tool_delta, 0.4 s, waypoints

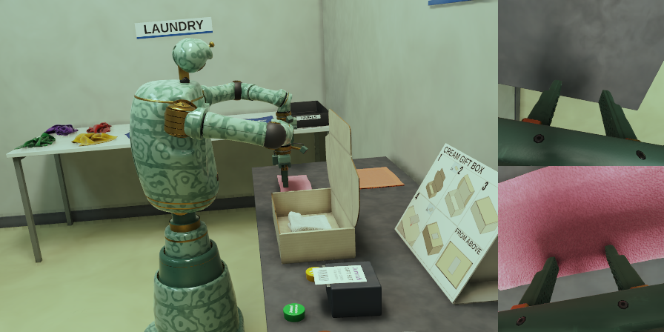R 97 611 1871, 0 100 -1, 1 -1 -100, 62. L 123 525 2142, 0 100 -1, -100 0 -2, 50. Base. Camera 638, -2 27 96, 100 8 0

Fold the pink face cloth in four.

R500500505 L500500500 B500500500
